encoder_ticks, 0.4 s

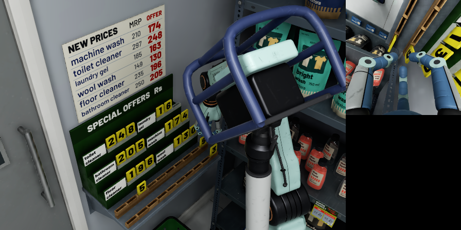R joints 26 15 108 6 49 -28, 394 -192 983, 1 0 -100, 100 -1 1, 26, tips 0 -21 146, 18 11 146, -18 10 146. Torso joints 257. Base. Camera -254 697 1954, 54 -56 -63, -73 -69 0
2342,2214,3281,2111,2606,1724,26,0,-21,146,18,11,146,-18,10,146,257,0,0,2048

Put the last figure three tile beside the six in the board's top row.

2363,2228,3348,2117,2531,1693,26,0,-21,146,18,11,146,-18,10,146,257,0,0,2048
